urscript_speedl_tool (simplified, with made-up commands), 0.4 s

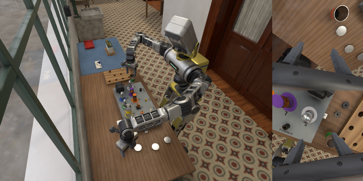R -57 840 1105, 0 100 0, -82 0 57, 68. L -57 827 415, 0 100 0, 66 0 75, 68. Base. Camera 1020, -1 69 73, 100 2 0

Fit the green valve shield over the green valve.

right: speedl(in_tool([-0.147, 0.091, 0.064, 0.02, 0.00, -0.12]), a=5)
right: rq_move(98)
left: speedl(in_tool([0.000, 0.000, 0.000, 0.00, 0.00, 0.00]), a=5)
left: rq_move(97)
set_base([0.000, 0.000, 0.000])
